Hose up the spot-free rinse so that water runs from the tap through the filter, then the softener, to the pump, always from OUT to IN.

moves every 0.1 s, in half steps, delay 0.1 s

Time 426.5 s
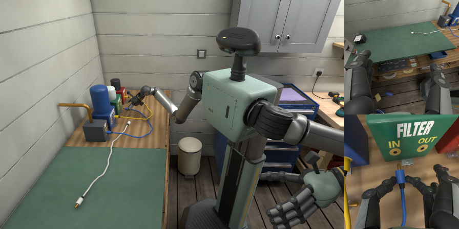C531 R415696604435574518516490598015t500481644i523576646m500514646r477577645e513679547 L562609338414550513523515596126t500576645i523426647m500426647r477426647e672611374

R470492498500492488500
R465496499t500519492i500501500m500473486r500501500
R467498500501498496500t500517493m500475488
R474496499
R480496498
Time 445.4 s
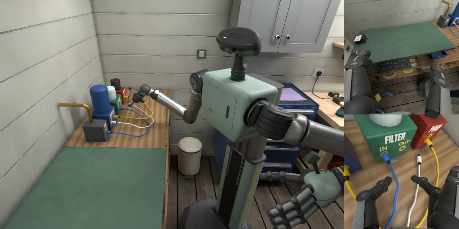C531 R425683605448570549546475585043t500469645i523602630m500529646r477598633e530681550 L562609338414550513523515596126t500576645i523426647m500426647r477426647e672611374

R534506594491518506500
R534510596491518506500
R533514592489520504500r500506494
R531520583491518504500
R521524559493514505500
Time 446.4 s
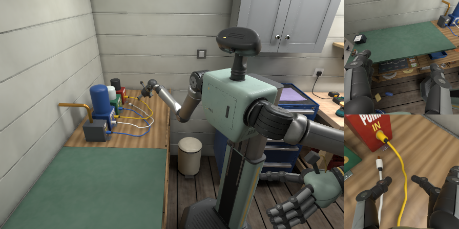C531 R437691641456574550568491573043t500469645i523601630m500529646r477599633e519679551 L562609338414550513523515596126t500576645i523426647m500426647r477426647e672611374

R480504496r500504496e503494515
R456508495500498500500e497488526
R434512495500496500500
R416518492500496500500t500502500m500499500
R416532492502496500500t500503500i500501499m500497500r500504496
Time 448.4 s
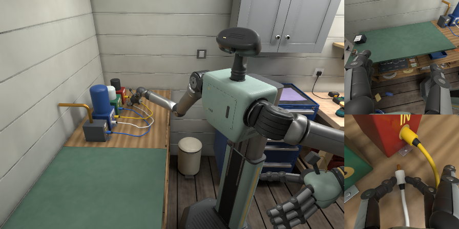C531 R413706639453574549565491576014t500482643i523592638m500514644r477596635e513672559 L562609338414550513523515596126t500576645i523426647m500426647r477426647e672611374

Ri500494503r500493504
Ri500495503r500493504
Rr500493504
Ri500495503r500493504
R500494498500498498500
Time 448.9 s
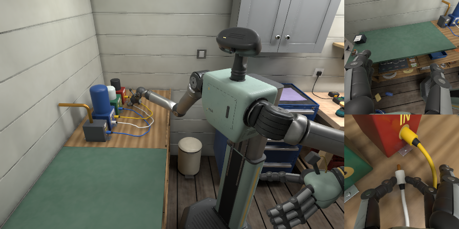C531 R414706639454574549565491576014t500482643i523586642m500514644r477587640e513672559 L562609338414550513523515596126t500576645i523426647m500426647r477426647e672611374

R501472494502496498500i500497502r500493504
R502448488502488500500t500531483m500457470r500493503e502500498
R509440477504478499500t500525488i500498501m500463478r500493503e502506490
R512446470507472497500t500521491i500499500m500470484r500494503
R511466465507468497500t500524489i500500499m500465480
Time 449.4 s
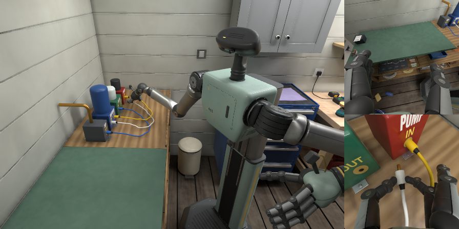C531 R414697637450573546558489581014t500482643i523582644m500514644r477580644e514673559 L562609338414550513523515596126t500576645i523426647m500426647r477426647e672611374

R511482465507468497500t500525488i500500499m500464478
R513494464509468496500t500519492i500497501m500471485r500497501
R512500462509468496500t500521491i500495502m500469483r500498500
R507506463507468497500t500524489i500496502m500464479r500499500
R500512469505472497500t500528486i500498501m500460474r500502499
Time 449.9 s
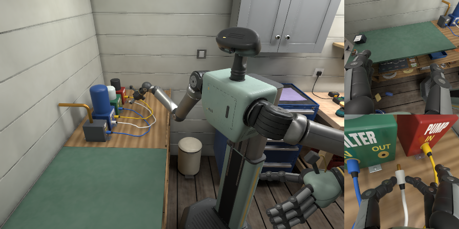C531 R417693626439572533528480594015t500482643i523578645m500514645r477575646e512677551 L562609338414550513523515596126t500576645i523426647m500426647r477426647e672611374

R485516483505482497500t500531483m500457469
R479516492502490498500t500527486m500461475r500501500
R487508495t500521490i500496501m500468482r500497501
R496502497t500516494m500476489r500496502
Rt500514495i500498501m500478490r500498501
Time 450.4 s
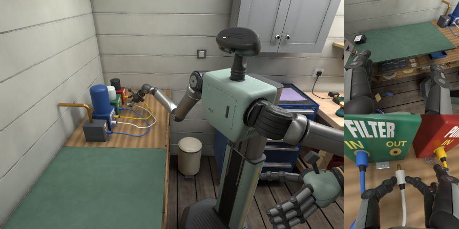C531 R414697623436572527515477596015t500482643i523575646m500514645r477576646e511676550 L562609338414550513523515596126t500576645i523426647m500426647r477426647e672611374

Ri500502500r500501500
hold
Ri500502499r500502499
R488494498500498498500
R474490497499496494500
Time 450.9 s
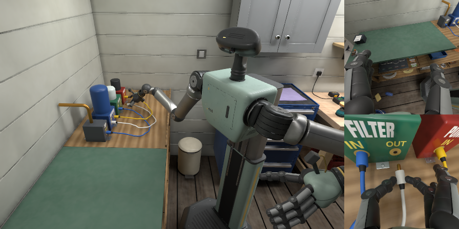C531 R414697623436572527515477596016t500481644i523576646m500514645r477576646e511676550 L562609338414550513523515596126t500576645i523426647m500426647r477426647e672611374

R466490497
R468494498
R474498497
R480498498
R480496498
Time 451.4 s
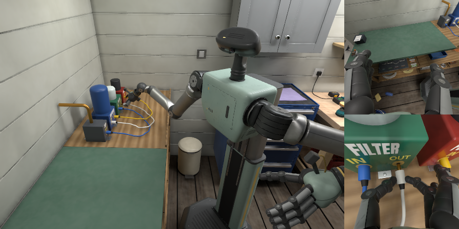C531 R406696623438574526513477597016t500481644i523576646m500514645r477576646e506673554 L562609338414550513523515596126t500576645i523426647m500426647r477426647e672611374

R478496500
R476496499t500516494i500501500m500476489r500501499e495488517
R471498500t500520491m500471485
R471498500t500524489m500466481
R467498500t500526487m500462476r500501500
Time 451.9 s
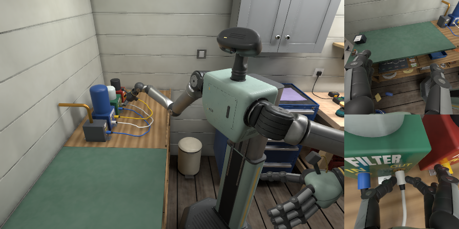C531 R402696623438574526513477597015t500482643i523578645m500514645r477577645e505670557 L562609338414550513523515596126t500576645i523426647m500426647r477426647e672611374

R467498500t500529485m500458472
Rt500531482m500455467
hold
hold
R492496500502500502500t500527486m500460474
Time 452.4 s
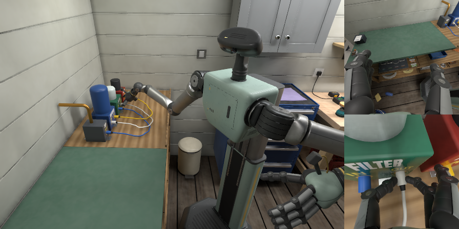C531 R401696623439575526513477597014t500483643i523578645m500514645r477578645e504669558 L563609337414550513523515596126t500576645i523426647m500426647r477426647e672611373

R502498500500500500500t500512496m500481492
R502498498t500499500m500499500
Rm500500501
Rt500499500m500499500
Rm500499500
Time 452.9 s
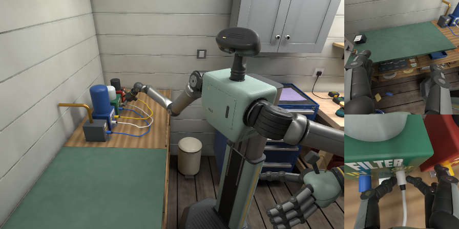C531 R401696623439575526513477597019t500481643i523578645m500517646r477578645e504670557 L562609338414550513523515596126t500576645i523426647m500426647r477426647e672611374

R501496496m500499499
R516480491t500496500m500502499
R534460484t500489501i500512493m500510500r500512494
R549444479t500488501i500517490m500513500r500514492
R561434479t500491501i500517489m500511501r500517489
R567434483t500495501i500513491r500513491
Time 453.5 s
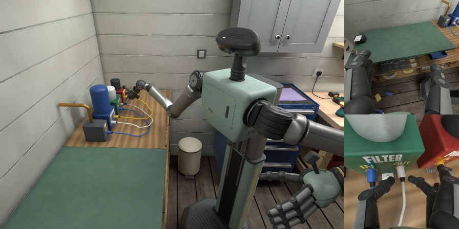C531 R407688620438574526513477596033t500474644i523586641m500524646r477586641e503672552 L562609338414550513523515596126t500576645i523426647m500426647r477426647e672611374

R566434484i500509493r500510492
R566436484r500507495
R567438483i500505497r500505496e391430424
R554452484e424440442
R541464488i500502498e451456468
